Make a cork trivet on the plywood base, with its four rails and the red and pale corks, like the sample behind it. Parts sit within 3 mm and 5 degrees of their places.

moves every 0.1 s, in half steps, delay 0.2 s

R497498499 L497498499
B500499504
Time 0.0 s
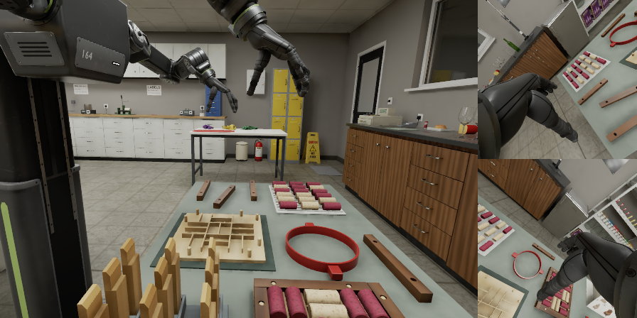C512 R518494376500600500600500491081t513490603i518589604m503590605r489590602l476588586e448443318 L484505482500600500400500509081t513510603i518411604m503410605r489410602l476412586e421464549

B501495515
B503489529
B504484543
B505480555
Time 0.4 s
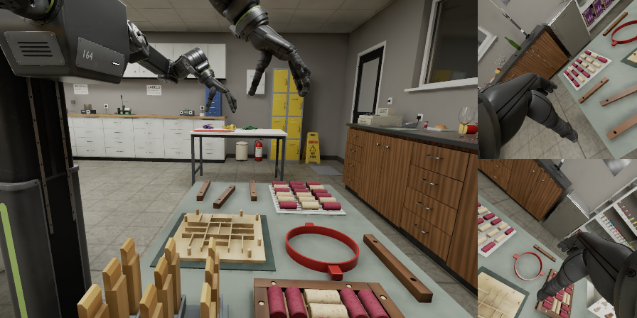C512 R521494382500600500600500497081t513490603i518589604m503590605r489590602l476588586e453443319 L481505486500600500400500503081t513510603i518411604m503410605r489410602l476412586e416464549

B506477564
B507475571
B507474574
B507474573
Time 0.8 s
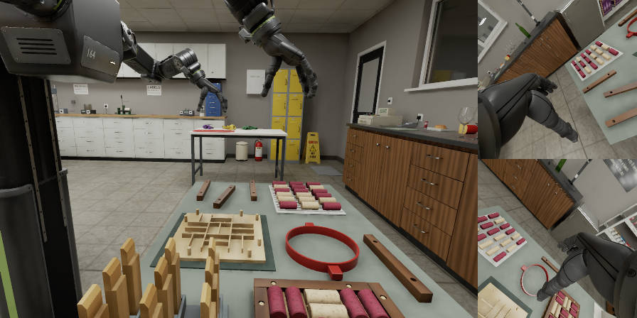C512 R528494397500600500599500514081t513490603i518589604m503590605r489590602l476588586e473443325 L471505492500600500401500486081t513510603i518411604m503410605r489410602l476412586e394464543

B506475570
B506477564
B505480554
B504485542
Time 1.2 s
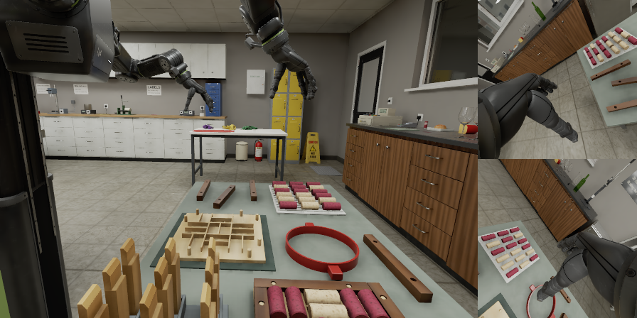C512 R533494420500600500593500536081t513490603i518589604m503590605r489590602l476588586e494443336 L456505499500600500407500464081t513510603i518411604m503410605r489410602l476412586e371464533

B502490529
B501495514
hold
hold
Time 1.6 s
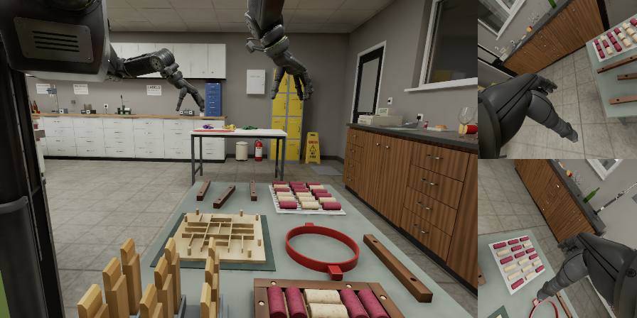C512 R534494427500600500590500543081t513490603i518589604m503590605r489590602l476588586e503443342 L451505501500600500410500457081t513510603i518411604m503410605r489410602l476412586e362464527

hold
hold
hold
R499502498 L499500498
R499512498e501514502 L499512498e502516499
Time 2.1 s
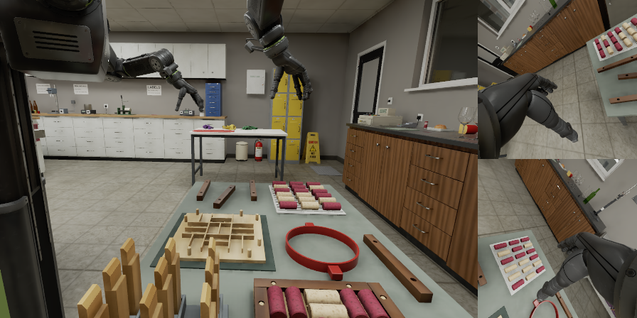C512 R534494427500600500590500543081t513490603i518589604m503590605r489590602l476588586e503443342 L451505501500600500409500457081t513510603i518411604m503410605r489410602l476412586e362464527

R499528498e501528502 L497530499e502530499
R498546497e501546502 L496548498e502548499
R499560498e501556502 L499560498e502558499
R499560498e501558502 L499558498e502560499
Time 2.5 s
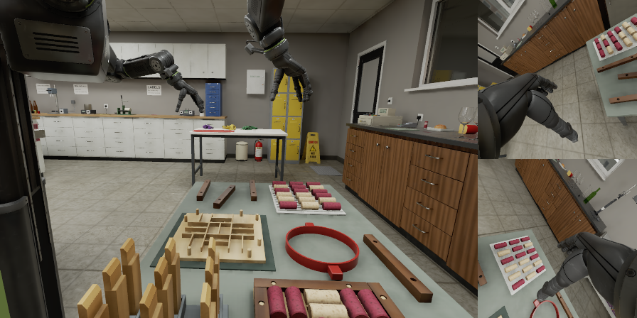C512 R534498427500600500590500543081t513490603i518589604m503590605r489590602l476588586e503446342 L451509501500600500410500457081t513510603i518411604m503410605r489410602l476412586e362467527

R499554498e501556502 L499554498e502558499
R496542498e500550500 L497542499e503552501
R496524498e500534500 Le503538501
L499510498
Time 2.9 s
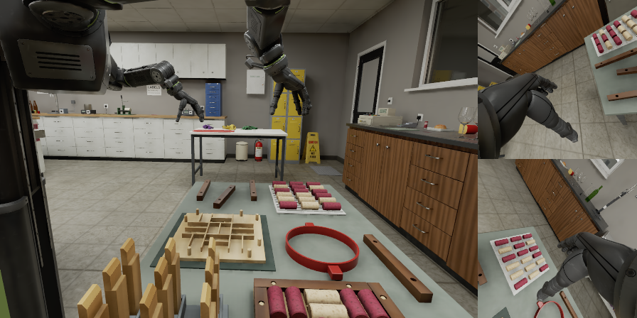C512 R534507427500600500590500543081t513490603i518589604m503590605r489590602l476588586e503455342 L451518501500600500410500457081t513510603i518411604m503410605r489410602l476412586e362477527

hold
L498500497
hold
hold
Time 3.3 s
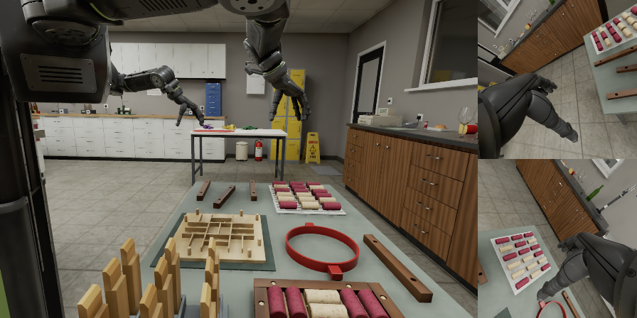C512 R534509427500600500590500543081t513490603i518589604m503590605r489590602l476588586e503457342 L451520501500600500410500457081t513510603i518411604m503410605r489410602l476412586e362479527

Rm500499500
R499500498i498500500m500487500r500493501l500499501
Ri497500500m500460488r500468497l501483506
Ri496500500m501454471r501447475l505457499
Rm502466461r502456458l506448476
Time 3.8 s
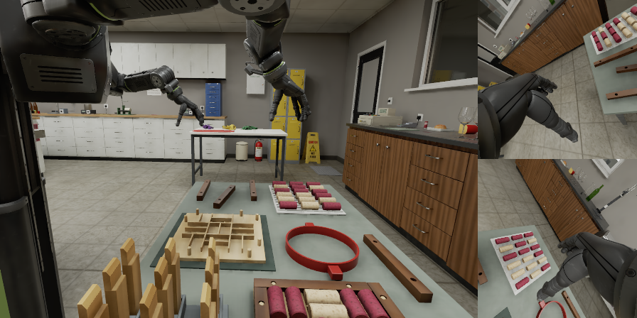C512 R534509427500600500590500543072t513490603i515589604m503560599r490566602l477576591e503458342 L451520501500600500410500457081t513510603i518411604m503410605r489410602l476412586e362479527

Ri498500500m502486470r501479463l504467460
Rr500498480
Rr500500492l500501485
Rm500500499r501500496
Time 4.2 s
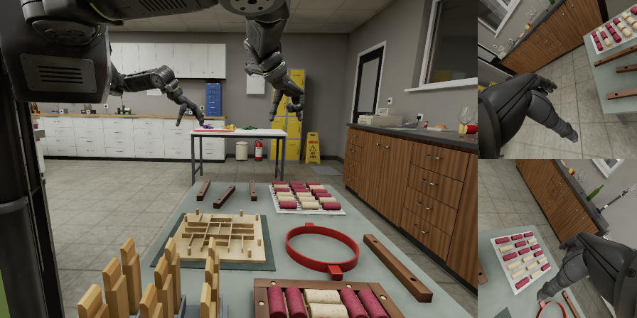C512 R534509427500600500590500543061t513489603i513589604m505537564r491534560l482532555e503458342 L451520501500600500410500457081t513510603i518411604m503410605r489410602l476412586e362479527

Rr501500498 Lm500501500
Rr500500499 Li498500500m500513500r500507501l500501501
Rr500500499 Li497500500m500540488r500532497l501517506
Li496500500m501546471r501553476l505544499
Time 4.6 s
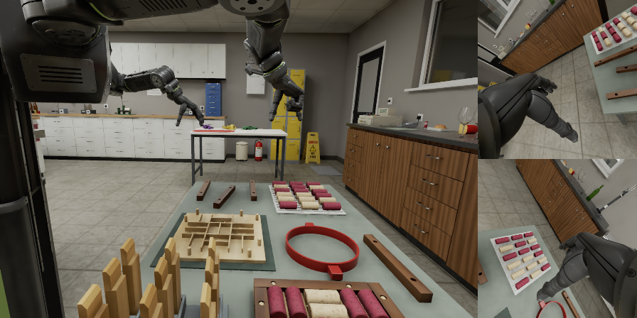C512 R534509427500600500590500543061t513489603i513589604m505537563r492534556l482533551e503458342 L451520501500600500410500457081t513510603i517411604m503414605r489412602l476412586e362479527

Li497500500m502534461r502545460l506552476
Lm502514470r501521460l504533460
Lr501503477l501509469
Lr500500494l500500487
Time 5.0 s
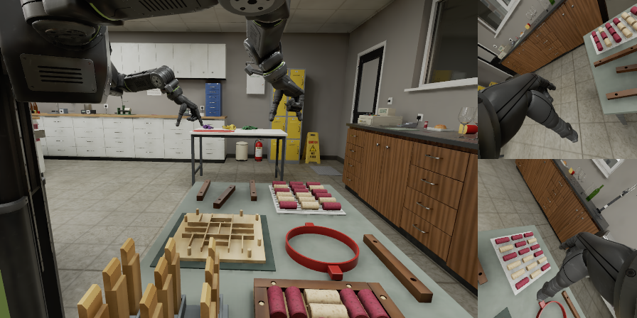C512 R534509427500600500590500543061t513489603i513589604m505537563r492534556l482533550e503458342 L451520501500600500410500457061t513511603i513411604m505463565r491467561l482468559e362479527

Lm500500499r500500498l500500496
R503506489500502500500t500505501i500495501 L502492503r500500498
R514516472500504500500t500511501i500489501 L506480510
R529532449500510500500t500512501i500489501 L514458524l501500499e508486507
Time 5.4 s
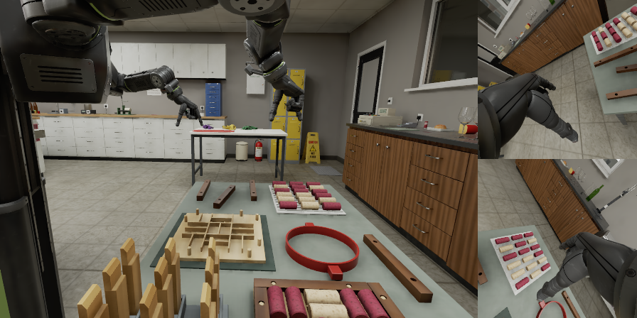C512 R534510427500600500591500542056t513493604i513585605m505537563r492534556l482533550e503458342 L451519501500600500409500457061t513511603i513411604m505463563r491466556l482468551e362479527

R546550423500514500500t500512500i500488500 L522436538e517472509
R557562406500518500500t500512500i500487500 L529420548l500500499e519468512
R563570396500520500500t500512500i500488500 L532412553e525472511
R564572390500520500500t500502500i500499500 L530418550e526478510
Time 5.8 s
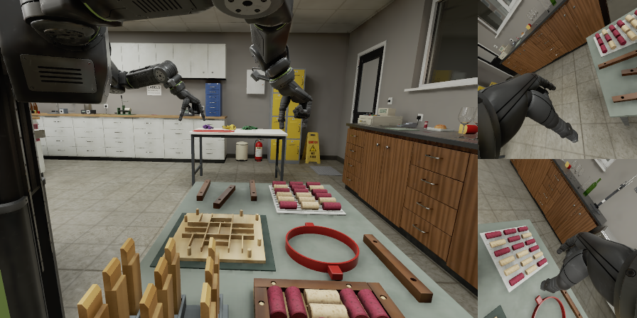C512 R542518415500600500594500535032t513508605i513568605m505537563r492534556l482533550e501461335 L455509508500600500410500457061t513511603i513411604m505463563r491466556l482467550e364475528

R564572390499520498500t500505500i500495500m500500499r500500499l500500499 L525430544e526482509
R564572390499520498500t500499500i500497500m499500500r500500499 L518448531e520486507
R564572390501520497500t500503500i500495500m499500500r499500500 L511466519e516490505
R564572390500520500500t500504500m500500501r500500501 L506480510
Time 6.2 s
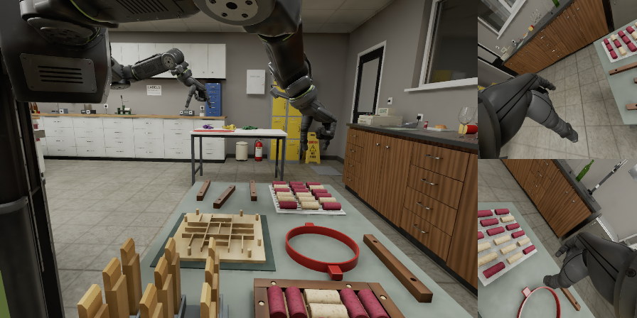C512 R551528400500600500597500525025t513512605i513564605m505537562r492534555l482533550e497466326 L459499514500600500410499457061t513511603i513411604m505463563r491466556l482468550e368472529

R566572389500522500500t500505500m501500500
R567572391499522498500t500502500i500497500
R565572392499522498500t500506499i500492499m500500499r500500499e494524497
R564574393499522498500t500501500i499500500m499500500r500500499e499526507 L497500499
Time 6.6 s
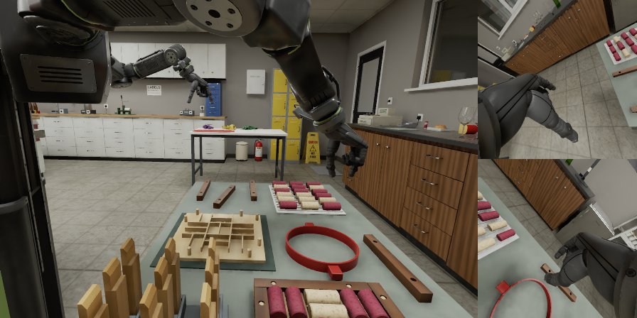C512 R564542379499600500599501512019t513516605i513560605m506537562r492534556l482533550e495470322 L460497516500600500410500457061t513511603i513411604m505463563r491466556l482468550e369471530

R563578396501522497500i500503500e506530519
R555580409499520498500i500504500m500500501l501500501e506538527
R541578431r500500501e507542533
R526568456e507538533
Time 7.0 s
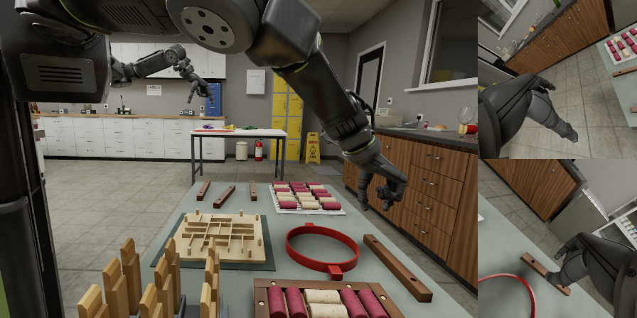C512 R574555363499600500600501501019t513517605i513561605m505537563r492534555l482533550e495475324 L460497516500600500410500457061t513511603i513411604m505463563r491466556l482468550e369471530

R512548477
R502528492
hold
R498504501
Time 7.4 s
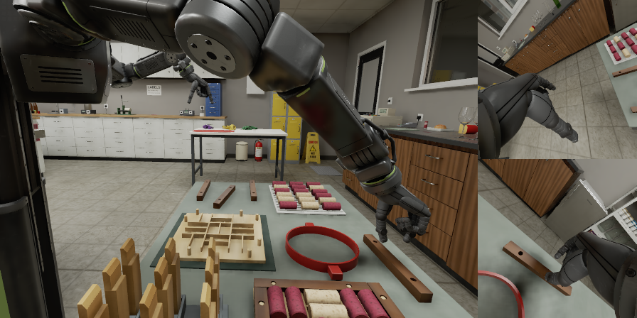C512 R576563359500600500600500499019t513517605i513561605m505537563r492534556l483533550e496480328 L460497516500600500410500457061t513511603i513411604m505463563r491466556l482468550e369471530

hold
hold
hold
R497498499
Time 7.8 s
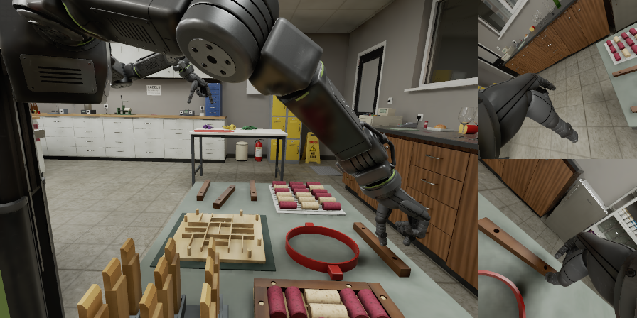C512 R576564359500600500600500499019t513517605i513561605m505537563r492534556l483533550e496480328 L460497516500600500410500457061t513511603i513411604m505463563r491466556l482468550e369471530

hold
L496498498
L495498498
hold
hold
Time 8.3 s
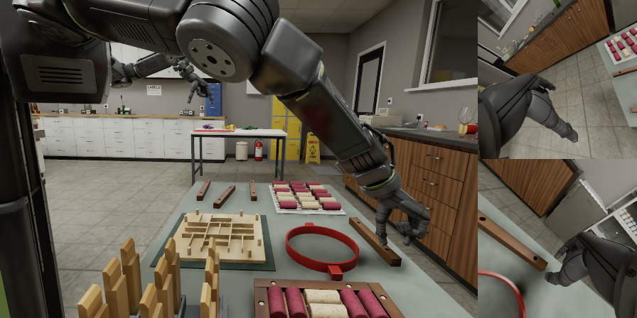C512 R576564359500600500600500499019t513517605i513561605m505537563r492534556l483533550e496480328 L460497516500600500410500457061t513511603i513411604m505463563r491466556l482468550e369471530

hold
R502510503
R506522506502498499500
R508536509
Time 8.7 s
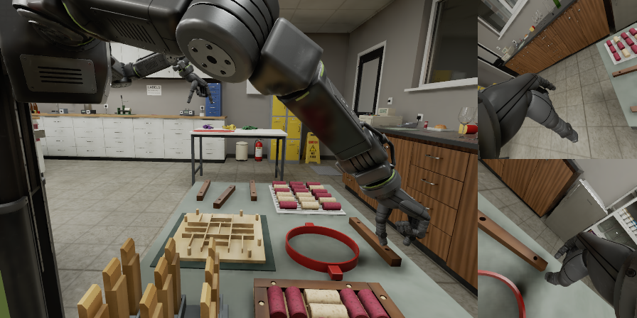C512 R576564359500600500600500499019t513517605i513561605m505537563r492534556l483533550e496480329 L460497516500600500410500457061t513511603i513411604m505463563r491466556l482468550e369471530

R508542509
R506542506500498500500
R501534502t500504500i500498500
R498522501t500506500i500493500
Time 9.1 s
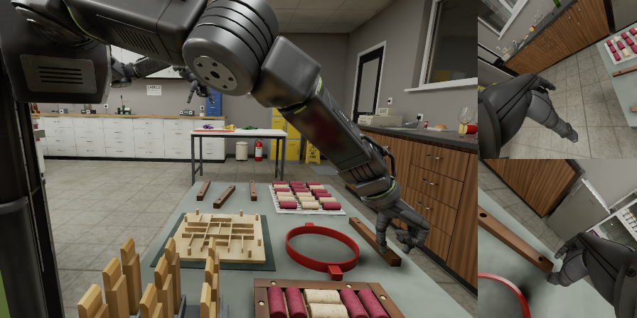C512 R578570360500600500600500500019t513517605i513561605m505537563r492534556l483533550e497485334 L460497516500600500410500457061t513511603i513411604m505463563r491466556l482468550e369471530

R497512499i500490500
Rt500505500i500496500
Rt500504500i500495500
Rt500501500i500499500
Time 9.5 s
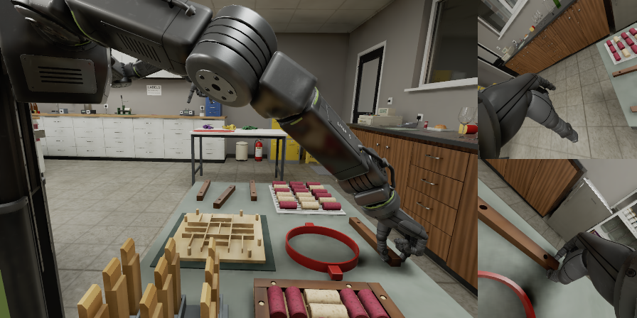C512 R578574361500600500600500501009t513524605i513554605m505537563r492534556l483533550e497488336 L460497516500600500410500457061t513511603i513411604m505463563r491466556l482468550e368471530

Rt500504498i501494498m500500499r500500499l500500499
Rt501509497i502490497m500500497r500500497l500500498
R497496499t501511496i502489496
R497476499t501511497m500500497r500500497l500500498
R494452501i501489497m500500497l501500498
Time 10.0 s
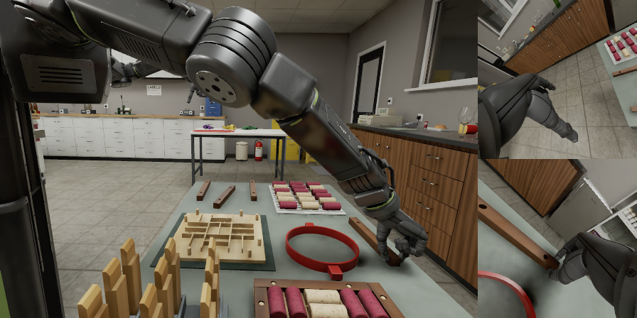C512 R578574361500600500600500501007t513525604i514552605m505537560r492534554l482533549e497488336 L460497516500600500410500457061t513511603i513411604m505463563r491466556l482468550e369471530

R480422509500496500500r500500498
R460406518500488500500m500500497r500500498l500500498
R429414533500470500500e478436421
R405438547500452500500t501511497m500500497r500500498l500500498
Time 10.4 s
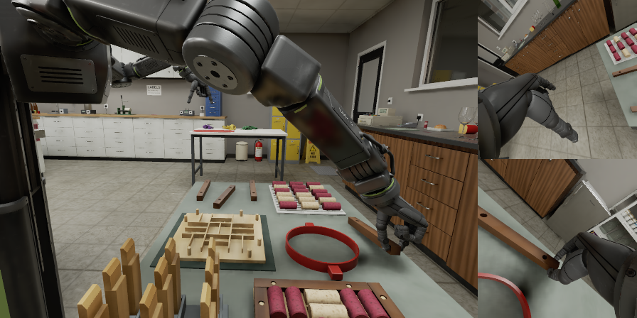C512 R575562362500600500600500504007t513524604i513552605m505537557r492534551l482533546e496481329 L460497516500600500410500457061t513511603i513411604m505463563r491466556l482468550e368471530

R384466559501440502500
R372486563501436502500m500500498r500501498l500501498
R369494565501436502500
R367498566501436502500
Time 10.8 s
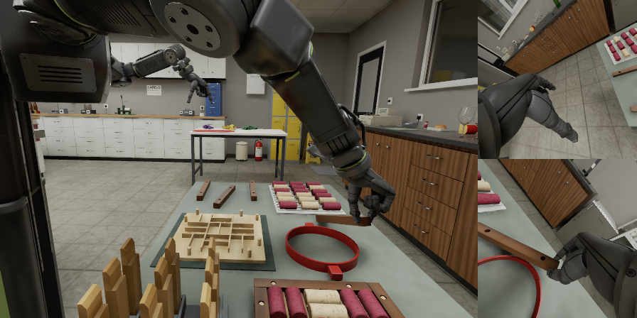C512 R560556370501600499595500531007t513524604i513552605m505537554r492534549l482533544e491474317 L460497516500600500410500457061t513511603i513411604m505463563r491466556l482468550e368470530

R365498567501436502500m500501499r499501499l500501499
R366500569501436502500e487492482
R365500567501434502500e495490491
R366500569501434502500e503490501
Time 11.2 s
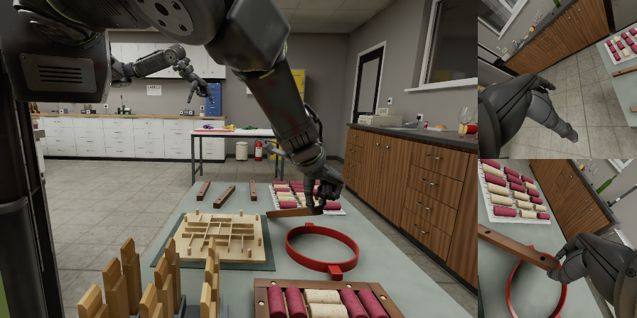C512 R539556381501600499578500562008t515524604i513552605m505538553r491535548l482535543e487473311 L460497516500600500410500457061t513511603i513411604m505463563r491466556l482468550e369470530

R365500567501436502500t499511497r500501499
R367500566501436502500
R365502567501436502500
R367502566501434502500
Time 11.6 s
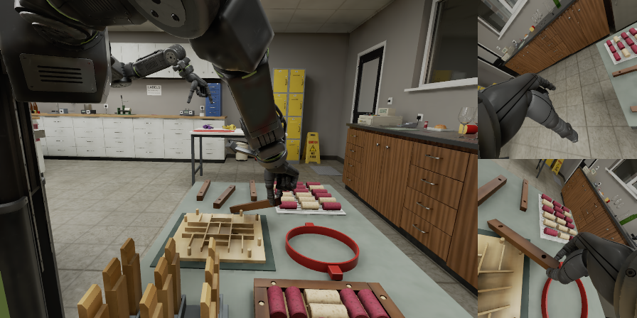C512 R518556392501600500552500586008t515525604i513552605m505538553r491536547l482535543e487472311 L460497516500600500410500457061t513511603i513411604m505463563r491466556l482468550e369470530

R372506563501432502500
R382514560501434502500
R403528548501450502500
R427542534499470503500
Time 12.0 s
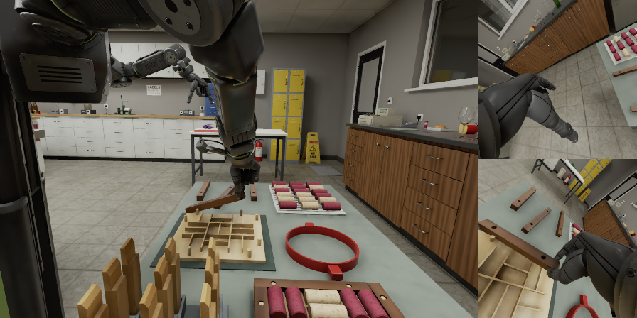C512 R497557403501600500517500599008t514525604i513552605m505538553r491536547l482535543e491473317 L460497516500600500410500457061t513511603i513411604m505463563r491466556l482468550e369471530

R455542518
R477532508
hold
R496508500
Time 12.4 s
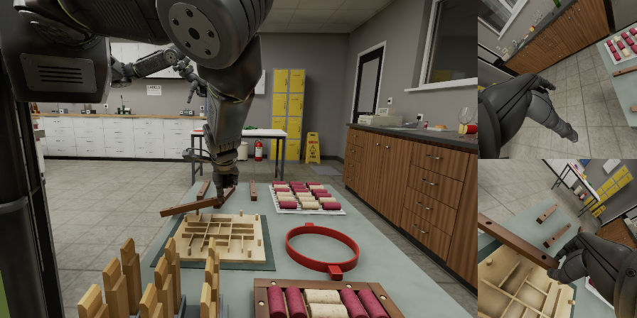C512 R488563408500600500504500600007t513525604i513552605m505538553r491536547l482535543e494478322 L460497516500600500410500457061t513511603i513411604m505463563r491466556l482468550e369470530

hold
hold
hold
hold
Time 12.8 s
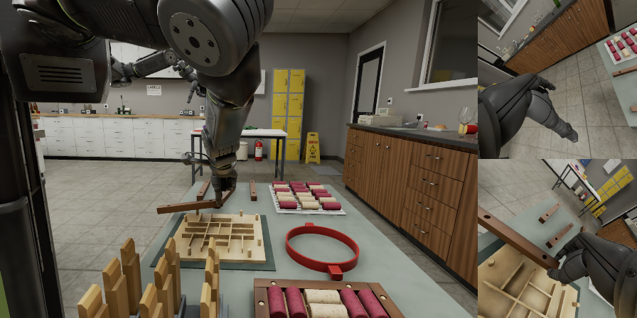C512 R488564408500600500504500600007t513525604i513552605m505538553r491536547l482535543e494479323 L460497516500600500410500457061t513511603i513411604m505463563r491466556l482468550e369470530

hold
hold
hold
R498498497
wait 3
R504498500500498504500t501513496i503486494
R511496499500496509500t502521493i504478490r500500501
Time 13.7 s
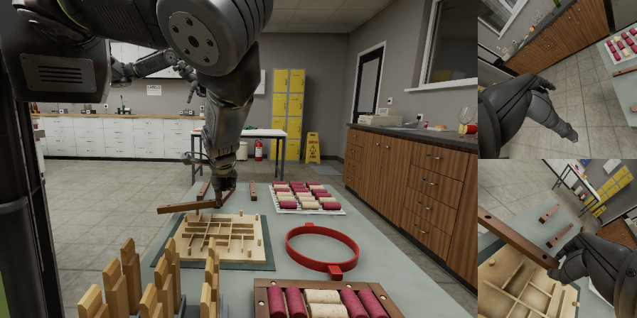C512 R488564408500600500504500600007t513525604i513552605m505538553r491536547l482535543e493479323 L460497516500600500410500457061t513511603i513411604m505463563r491466556l482468550e369470530

R518492499502494515500t502524491i504476488
R524488498502494520500t502525490i503476488e535430549
R534488499501494518500i504476488r500501499e540420571
R550492499500498512500t504525490
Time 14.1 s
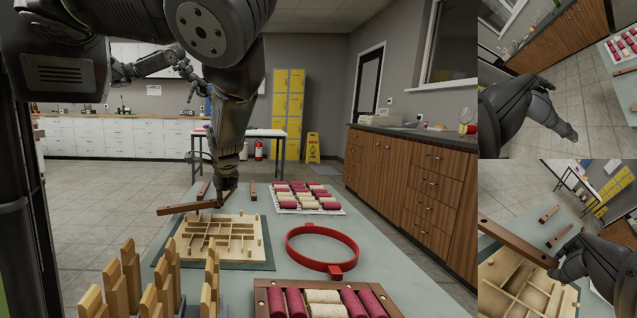C512 R490563408492600500500500600007t512525604i515551605m505538553r491536548l482535543e497473327 L460497516500600500410500457061t513511603i513411604m505463563r491466556l482468550e369471530

R562496500499500507500
R568498498500500509500
R568502494
R568504494502498508500
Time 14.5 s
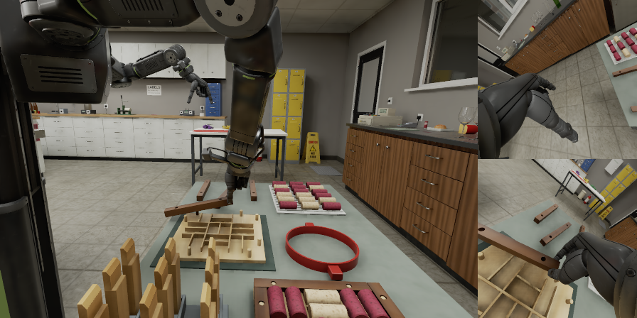C512 R499562408486599500499500600007t511525604i513551605m505538553r491537547l482535543e499470330 L460497516500600500410500457061t513511603i513411604m505463563r491466556l482468550e369471530

R551508497
R531510498
R513510499
hold
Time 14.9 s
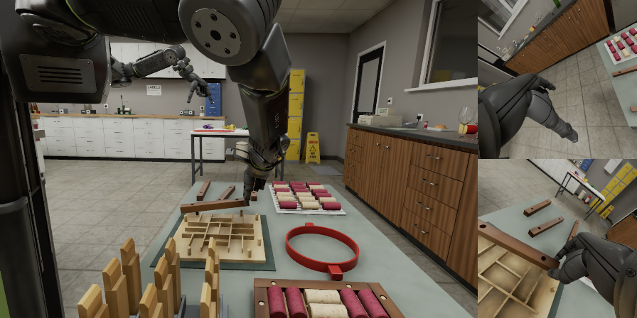C512 R508563407482598500498499600007t512525604i513551605m505538553r491537547l482535543e497477328 L460497516500600500410500457061t513511603i513411604m505463563r491466556l482468550e369471530

hold
hold
R499492494500504504500t506526490i505477489
R500486484500506509500
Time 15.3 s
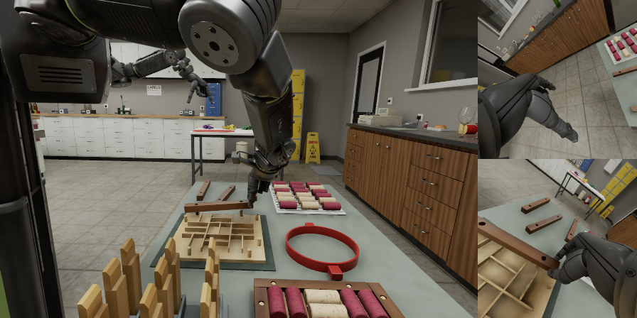C512 R509564407482598501499499600007t512525604i513551605m505538553r491537547l482535543e497478329 L460497516500600500410500457061t513511603i513411604m505463563r491466556l482468550e369471530

R501484461501508511500
R499488436501508511500
R498496419500508509500
R499506413499506507500e467500445
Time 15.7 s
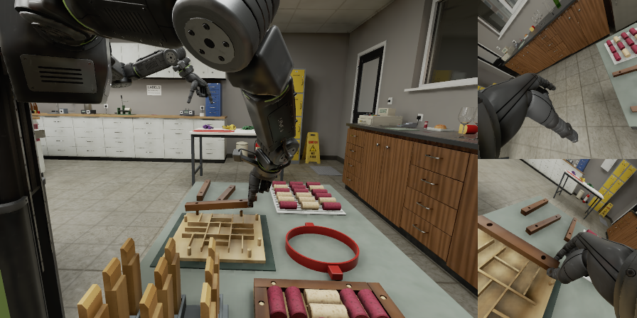C512 R509562402477597502502499600007t514525604i513551605m505538553r491537547l482535543e495477324 L460497516500600500410500457061t513511603i513411604m505463563r491466556l482468550e369471530

R498524432e477508467
R500536456499502503500t502525489e490516490
R499538478e498518504
R500528491t499519493i503482493
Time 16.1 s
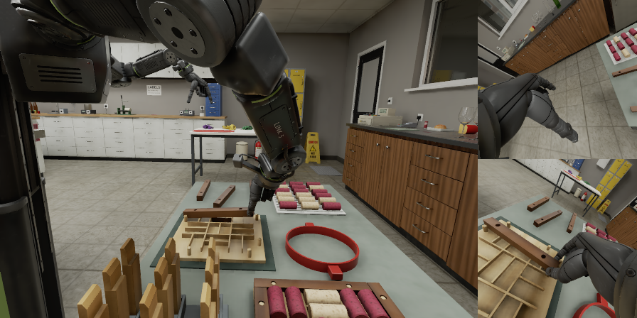C512 R508565391474597502505499600007t516525604i513551605m505538553r491537547l482535543e490478317 L460497516500600500410500457061t513511603i513411604m505463563r491466556l482468550e368470530

R498516497t499507498i501493498
R497508499500500500500t500499500i500501500
R496504498t500499500i500501500
Rt499498500i500501500
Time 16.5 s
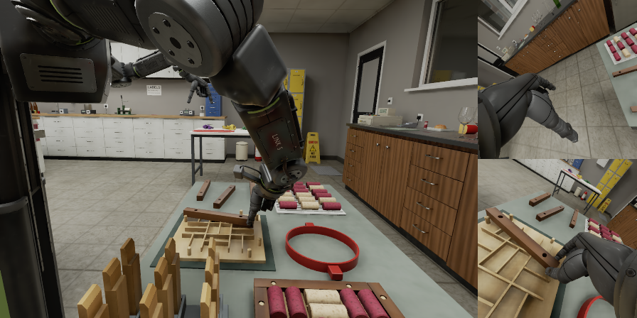C512 R508569390474597502506499600009t516524604i513553605m505538553r491537547l482535543e490480318 L460497516500600500410500457061t513511603i513411604m505463563r491466556l482468550e368470530

Rt499498500i500501500
Rt499494500i500505500m500500501r500499501l500500501
Rt498494500i500507500m500500503r500500503
Rt498496500m500500505r500499504l500498504
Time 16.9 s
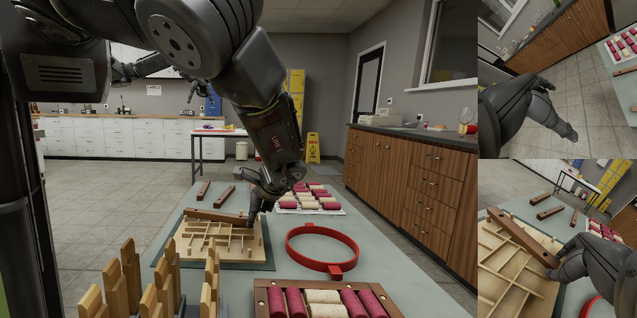C512 R508569390474596502505499600015t516520604i513556605m505538553r492536548l482535543e490480318 L460497516500600500410500457061t513511603i513411604m505463563r491466556l482468550e369470530

Rt498499500m500500505r500497504l500499503
R500496500m500500505r500498504l501499504
R497478499t499500500m500499504r500499504l501499503
R491458500t499500500m500499503
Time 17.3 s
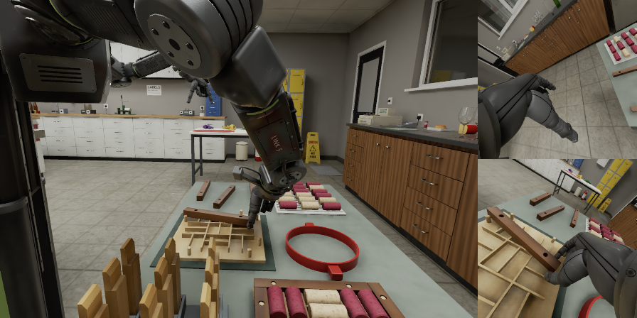C512 R508569390474597502505499600019t514517604i513561605m505537559r492534552l482534547e490480318 L460497516500600500410500457061t513511603i513411604m505463563r491466556l482468550e369470530

R467444498499500489500
R442442498498498480500r500500501l500500501
R419452500498498471500
R407462502497496467500e472468458
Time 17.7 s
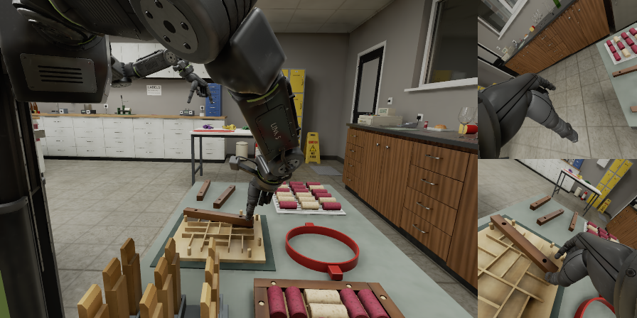C512 R505562390479598501505500600019t513517604i513561605m505536562r492534555l482533549e488475313 L460497516500600500410500457061t513511603i513411604m505463563r491466556l482468550e368470530

R411476505500496468500e469490462
R422488505501498474500e472508470
R445500504502498483500e480516481
R469508502
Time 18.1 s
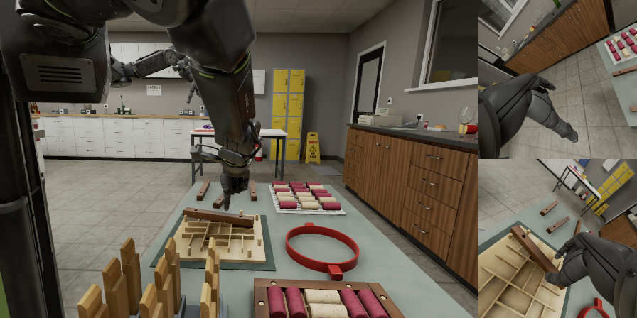C512 R491557390496600500503501600019t513517604i513561605m505536562r492534555l482533550e483471307 L460497516500600500410500457061t513511603i513411604m505463563r491466556l482468550e369470530

R487510501
R496508500
R497504499
hold
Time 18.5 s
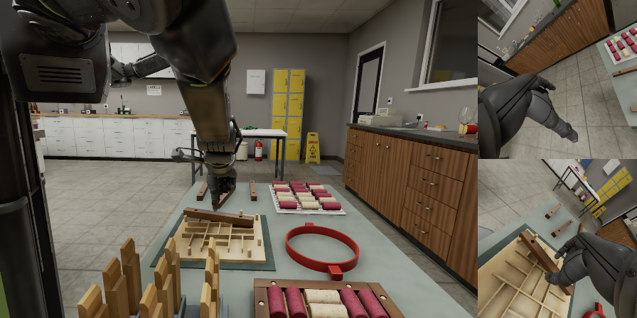C512 R488559390500600500503500600019t513517604i513561605m505536562r492534555l482533550e482473306 L460497516500600500410500457061t513511603i513411604m505463563r491466556l482468550e369471530

hold
R497498499500502500500
R500496504500508500500
R500494509500518500500
R500494516500528500500
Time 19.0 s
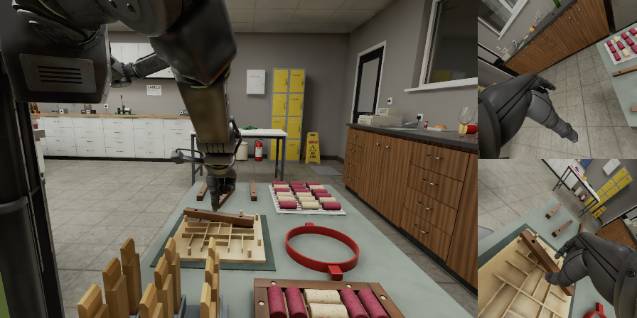C512 R487559390500600500504500600019t513517604i513561605m505536562r492534555l482533550e482473306 L460497516500600500410500457061t513511603i513411604m505463563r491466556l482468550e369471530

R497494520500536500500
R498494522502534499500
R500496521501528497500
R502502515
